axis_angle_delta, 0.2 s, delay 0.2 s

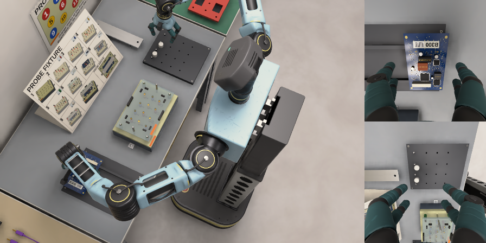R 443 -261 178, 0 0 -100, -100 1 0, 67, tips 18 -41 131, 19 41 131, -19 41 131, -19 -41 131. L 507 372 44, -1 -1 -100, 100 -2 -1, 112, tips 19 66 131, 19 -66 131, -19 -66 131, -19 66 131. Base. Camera 27 611 1672, 12 -34 -93, -91 -42 4

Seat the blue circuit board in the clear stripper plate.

right position: 0.0 0.0 0.0; gripper: 6.7; thumb: 0.0 0.0 0.0; index: 0.0 0.1 0.0; middle: 0.0 0.0 0.0; ring: 0.0 0.0 0.0
left position: 0.2 0.2 -1.2; rotation: 0.55 -0.81 -0.20 0.5; thumb: 0.0 0.0 0.0; index: 0.0 0.0 0.0; middle: 0.0 0.0 0.0; ring: 0.0 0.1 0.0
base: 0.0 0.0 0.0
